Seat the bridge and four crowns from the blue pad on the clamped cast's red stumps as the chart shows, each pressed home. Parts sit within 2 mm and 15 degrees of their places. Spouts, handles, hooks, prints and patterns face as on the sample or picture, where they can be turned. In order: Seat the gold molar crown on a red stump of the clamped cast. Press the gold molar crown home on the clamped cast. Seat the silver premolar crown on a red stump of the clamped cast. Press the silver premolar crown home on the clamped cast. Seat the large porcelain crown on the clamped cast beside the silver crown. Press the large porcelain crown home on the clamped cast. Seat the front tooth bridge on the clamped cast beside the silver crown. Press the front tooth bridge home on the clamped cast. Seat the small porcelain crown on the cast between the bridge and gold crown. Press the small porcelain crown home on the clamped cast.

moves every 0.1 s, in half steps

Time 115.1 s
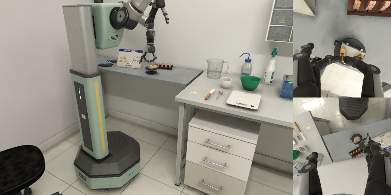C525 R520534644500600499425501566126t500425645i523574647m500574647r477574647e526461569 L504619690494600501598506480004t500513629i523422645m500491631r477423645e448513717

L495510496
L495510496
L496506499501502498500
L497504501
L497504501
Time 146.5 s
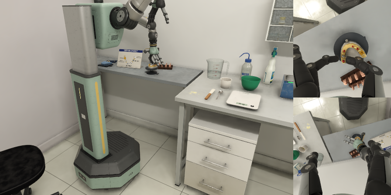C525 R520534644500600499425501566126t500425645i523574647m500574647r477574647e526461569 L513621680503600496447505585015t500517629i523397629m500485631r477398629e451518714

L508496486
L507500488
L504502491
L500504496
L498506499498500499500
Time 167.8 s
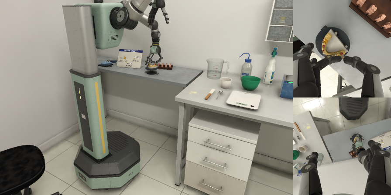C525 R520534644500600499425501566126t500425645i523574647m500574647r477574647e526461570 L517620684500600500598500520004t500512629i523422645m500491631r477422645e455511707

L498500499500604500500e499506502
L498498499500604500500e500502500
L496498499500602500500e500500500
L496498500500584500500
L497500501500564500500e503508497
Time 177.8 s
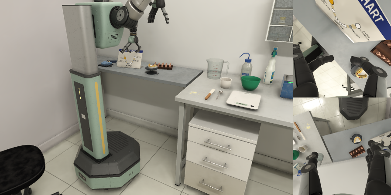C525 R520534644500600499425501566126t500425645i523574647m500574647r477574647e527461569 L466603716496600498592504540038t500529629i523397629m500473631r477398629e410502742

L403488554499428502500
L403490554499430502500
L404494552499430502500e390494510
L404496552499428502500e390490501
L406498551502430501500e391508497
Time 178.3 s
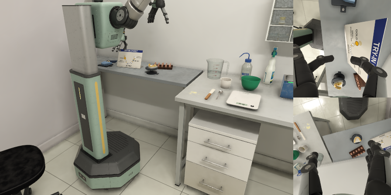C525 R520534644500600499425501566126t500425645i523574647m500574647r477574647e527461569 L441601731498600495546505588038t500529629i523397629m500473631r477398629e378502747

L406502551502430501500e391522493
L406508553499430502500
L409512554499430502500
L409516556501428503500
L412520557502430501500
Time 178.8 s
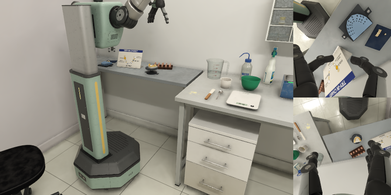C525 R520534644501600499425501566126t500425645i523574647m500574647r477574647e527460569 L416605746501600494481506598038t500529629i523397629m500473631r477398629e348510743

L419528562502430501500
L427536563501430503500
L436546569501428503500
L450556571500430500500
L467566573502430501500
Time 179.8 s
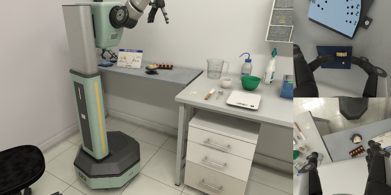C525 R520534644501600499425501566126t500425645i523574647m500574647r477574647e527460570 L400635781505600498402505518038t500529629i523397629m500473631r477398629e345524743

L510516513503484499500
L503504503
hold
L501498498500500500500
L501498498
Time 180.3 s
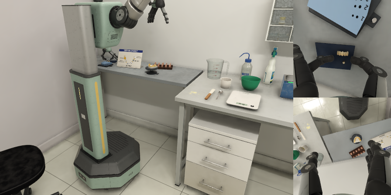C525 R520534644501600499425501566126t500425645i523574647m500574647r477574647e527460570 L401636782505600499401506513038t500529629i523397629m500473631r477398629e347525743

hold
hold
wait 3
L502496494
hold
hold
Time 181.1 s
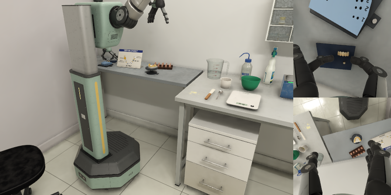C525 R520534644501600499425501566126t500425645i523574647m500574647r477574647e527460570 L401636782505600499401506513038t500529629i523397629m500473631r477398629e347525743

L501498498
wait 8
L499504497
L498508495
L498510495
L497510497
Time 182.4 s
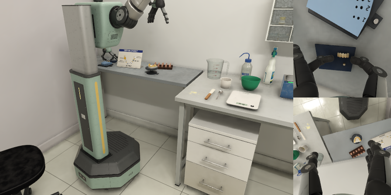C525 R520534644501600499425501566126t500425645i523574647m500574647r477574647e527460570 L401638782505600499401506513038t500529629i523397629m500473631r477398629e347526744

L499510497
L501508498
L501506498
L499504497
L499502497
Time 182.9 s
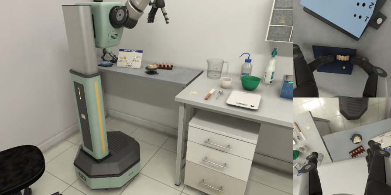C525 R520534644501600499425501566126t500425645i523574647m500574647r477574647e527460570 L401640782505600499401506513038t500529629i523397629m500473631r477398629e348527744

hold
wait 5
Lt500498500m500502500
Lt500495500m500505500
Lm500505500
Lm500505500
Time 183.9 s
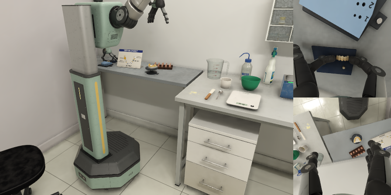C525 R520534644501600499425501566126t500425645i523574647m500574647r477574647e527460570 L401640782505600499401505513030t500525629i523397629m500477631r477398629e348527744

Lt500497500m500505500
Lt500497500m500505500
Lm500505500
Lt500501499m500502499
Lt500499498i500502501m500505497r500502502
Lt500498498i500504503r500506505
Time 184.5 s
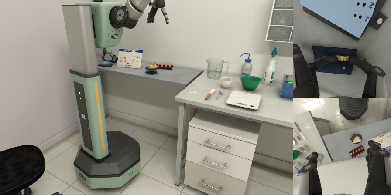C525 R520534644501600499425501566126t500425645i523574647m500574647r477574647e527460570 L401640781505600499401506513026t500524629i523397629m500481631r477398629e348527744

Lt500496498i500505504m500506497
Lt500495498i500506505m500507497r500506505
Li500506505m500508497r500506505
L501496498t500494498i500506505m500509496r500507505
L501494498i500507505
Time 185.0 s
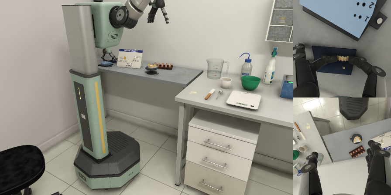C525 R520534644501600499425501566126t500425645i523574647m500574647r477574647e527460570 L401640782505600499401505513025t500524629i523406636m500481631r477407637e348527744

L505492498
L509492499i500505503r500505503
L515494500i500505503r500506504
L518496499
L520498499501500498500i500505503r500504502
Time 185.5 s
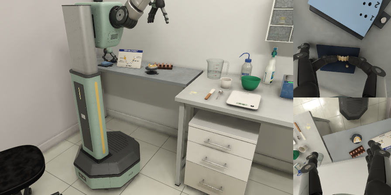C525 R520534644501600499425501566126t500425645i523574647m500574647r477574647e527460570 L404639782505600499401506513025t500524629i523414641m500481631r477415642e350526745

L520498499r500501500
L517500500
L515502500r500502501
L513502499
L509500499r500504502
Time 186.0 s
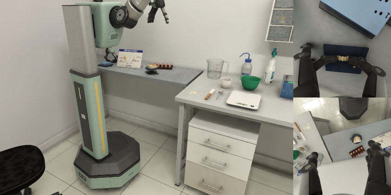C525 R520534644501600499425501566126t500425645i523574647m500574647r477574647e527460570 L408640782506600499401506513025t500524629i523417643m500481631r477418643e353527746

L503500499
hold
hold
L499500497
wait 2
Lt500496498m500507497
Lt500499499m500502499r500501500
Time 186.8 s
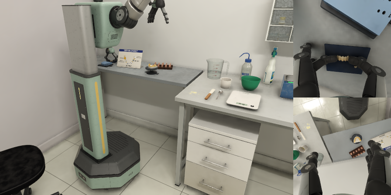C525 R520534644501600499425501566126t500425645i523574647m500574647r477574647e527460570 L409640782507600499401507513025t500524629i523417643m500481631r477419644e353527746

Lt500501500m500499500r500501500
Lr500500501
Lt500502500m500498500r500500501
Lt500502500
Lt500504500m500496500r500502501
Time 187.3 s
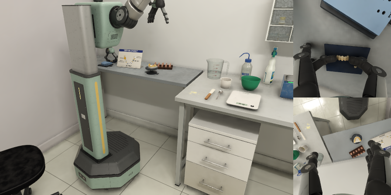C525 R520534644501600499425501566126t500425645i523574647m500574647r477574647e527460570 L409640782507600499401507513028t500525629i523417643m500479631r477417644e353527746

Lt500505500i500492495m500494500r500494496
Lt500503500i500490494r500486490
Lt500501500i500484488r500485489
Li500488490r500487491
Li500492493r500491493
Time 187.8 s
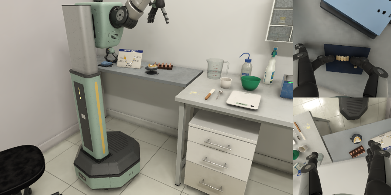C525 R520534644501600499425501566126t500425645i523574647m500574647r477574647e527460570 L409640782506600499401506513037t500529628i523404635m500474631r477403634e354527746

Li500493494
Li500493494
Li500496496
L499494497i500497497
L499488497
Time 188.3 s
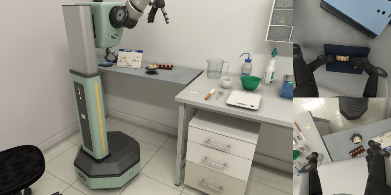C525 R520534644501600499425501566126t500425645i523574647m500574647r477574647e527460570 L409640782506600499401506513037t500529629i523399630m500474631r477398630e353527746

L498484499i500499499
L498480499501498498500
L501480498501488498500
L501482496501478498500
L499484497501468498500
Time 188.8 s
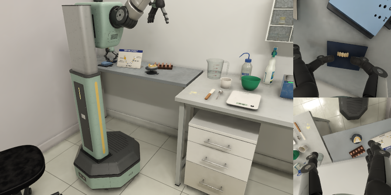C525 R520534644501600499425501566126t500425645i523574647m500574647r477574647e527460570 L408636782508600500400508505037t500529629i523398629m500474631r477398630e351526745

L499484497500460496500
L499482497500446494500
L500480500503434493500
L500478500504430491500e475496492
L500480500506430491500
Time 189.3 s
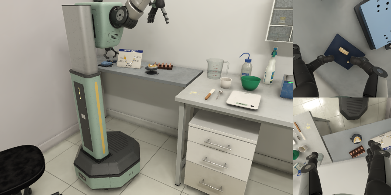C525 R520534644501600499425501566126t500425645i523574647m500574647r477574647e527461570 L408631783512599506412514454037t500529629i523398629m500474631r477398630e344526742

L503484503507430492500
L502492505507428494500
L502504505507430494500
L503514503509430495500
L502516501508440497500
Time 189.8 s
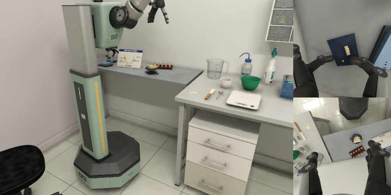C525 R520534644501600499425501566126t500425645i523574647m500574647r477574647e527461570 L409631785509598520459522411037t500529629i523398629m500474631r477398630e342528741

L503512499507450499500e522502511
L501508496504464500500
L501502498504476500500
L499502497
hold
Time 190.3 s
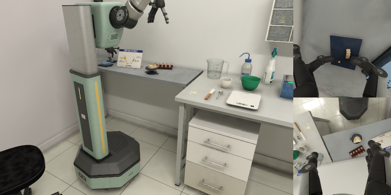C525 R520534644501600499425501566126t500425645i523574647m500574647r477574647e527461570 L409634785503597526488526404037t500529629i523398629m500474631r477398630e345528743

L499498497500500500500
hold
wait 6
L500504500500498500500
L499510502500496500500
L497512501
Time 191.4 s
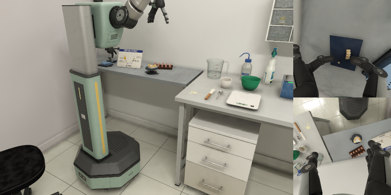C525 R520534644501600499425501566126t500425645i523574647m500574647r477574647e527461570 L409635785503597526489526404037t500529629i523398629m500474631r477398630e346529743

L498510499
L499510497
L501508498
L501506498
L499504497
